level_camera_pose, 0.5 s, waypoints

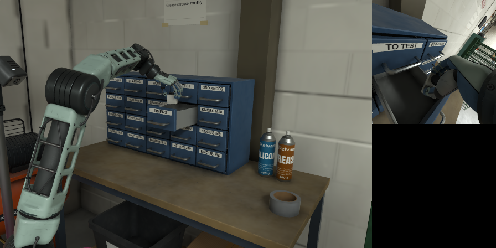R -51 163 1244, 21 93 29, 97 -17 -18, 35, tips 13 14 105, 17 62 105, 3 62 105, -10 63 102, -23 57 92. Camera 1363, 0 22 98, 100 -2 0
R487541561521593529597483482035t500500500i500500500m500500500r500500500l500500500

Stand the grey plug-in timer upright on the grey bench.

R500539534524593527595484472020t500521495i500486497m500493498r500498500
